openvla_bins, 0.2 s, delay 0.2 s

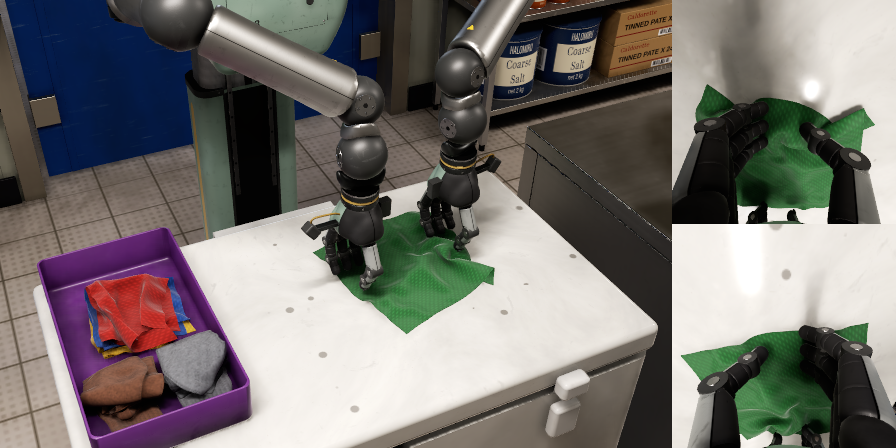R 33 78 1390, -2 78 63, -52 -54 66, 36, tips 0 -28 145, 23 26 147, 0 26 147, -23 26 147. L 199 17 1470, 0 78 63, 51 54 -67, 35, tips 0 27 145, 23 -26 146, 0 -26 147, -23 -26 146. Base. Camera 1780, 0 -80 -60

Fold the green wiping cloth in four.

128 128 128 128 128 128 73 128 128 128 128 128 128 128 128 128 128 128 128 128 128 128 128 128 128 72 128 128 128 128 128 128 128 128 128 128 128 128 128 128 128
